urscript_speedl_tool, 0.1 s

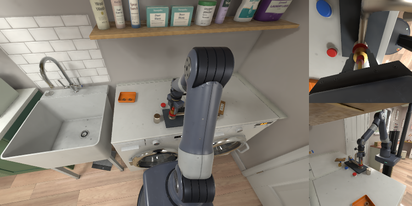R 129 627 491, 0 100 0, 51 0 -86, 37. Camera 722, 0 75 67, 100 0 0

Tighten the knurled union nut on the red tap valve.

speedl(in_tool([0.000, 0.000, 0.000, 0.00, 0.01, 2.14]), a=5)
rq_move(193)
